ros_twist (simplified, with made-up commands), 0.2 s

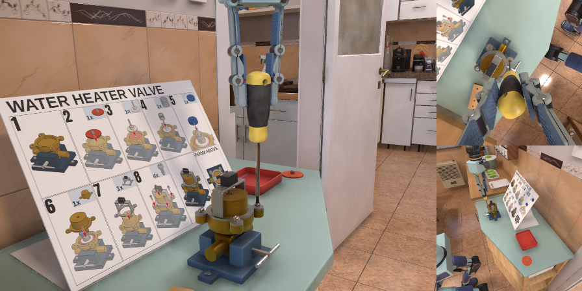R 436 202 1107, 0 0 -100, -78 -63 0, 33. Base. Camera 239 718 1157, 44 -87 -23, -90 -44 -3

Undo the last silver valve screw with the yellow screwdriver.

twist: {linear: {x: -0.002, y: 0.006, z: 0.000}, angular: {x: 0.02, y: 0.02, z: 2.18}}
gripper: {position: 0.023}
cmd_vel: {linear: {x: 0.000, y: 0.000}, angular: {z: 0.00}}
